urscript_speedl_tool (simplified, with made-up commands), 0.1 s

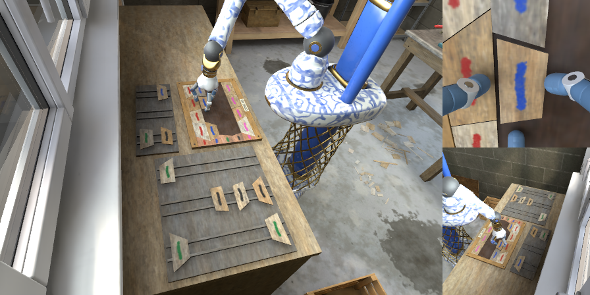R -4 764 928, -9 100 1, 96 9 -26, 65, tips 0 -35 146, 32 19 147, -42 24 147. Base. Camera 781, 7 76 65, 100 -10 0

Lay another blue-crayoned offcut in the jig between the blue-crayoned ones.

speedl(in_tool([0.024, -0.021, 0.005, 0.00, 0.00, 0.00]), a=5)
rq_move(138)
set_thumb([0.000, 0.000, 0.000])
set_index([0.010, 0.001, -0.002])
set_middle([0.000, 0.000, 0.000])
set_base([0.000, 0.000, 0.00])
